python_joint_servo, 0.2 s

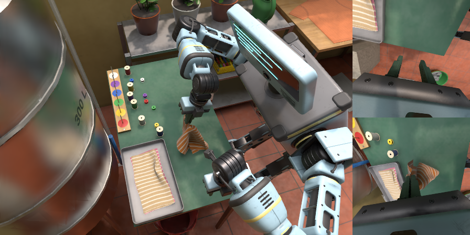R joints 146 25 -89 115 -82 91 -1, 451 -56 163, 25 0 -97, -97 -2 -25, 2. L joints 133 54 -78 121 104 -103 -20, 433 234 141, 0 0 -100, -100 -1 0, 45. Torso joints 297. Base. Camera 647 458 983, -15 -54 -82, -96 27 0
right.servo_j([2.549, 0.429, -1.557, 2.002, -1.432, 1.583, -0.013])
right.gripper.move(0.002)
left.servo_j([2.320, 0.934, -1.370, 2.105, 1.820, -1.801, -0.356])
left.gripper.move(0.045)
torso.move(0.297)
base.move(0.000, 0.000, 0.000)

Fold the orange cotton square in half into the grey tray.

right.servo_j([2.528, 0.469, -1.563, 2.048, -1.431, 1.576, -0.007])
right.gripper.move(0.004)
